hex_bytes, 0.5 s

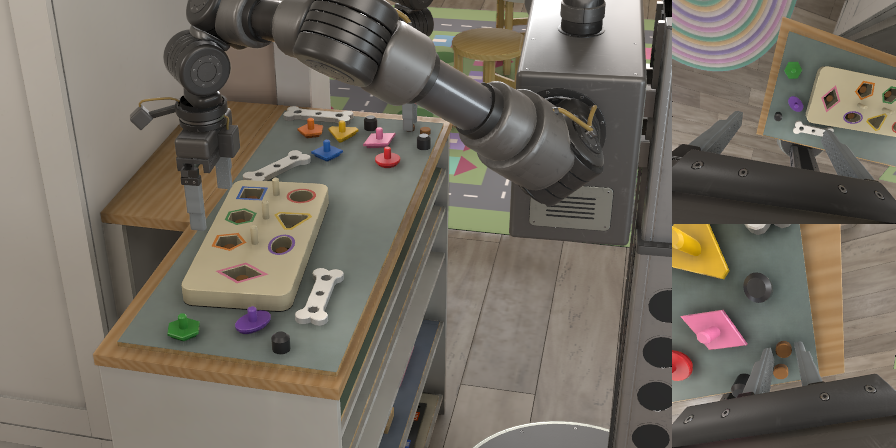R 116 994 2104, 0 100 0, 25 0 97, 31. L -204 765 1380, 0 100 0, 22 0 98, 110. Base. Camera 1024, -2 51 86, 100 4 0

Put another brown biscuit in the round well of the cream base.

8037F98277FD7F7803B8E800800800800800800000800800800
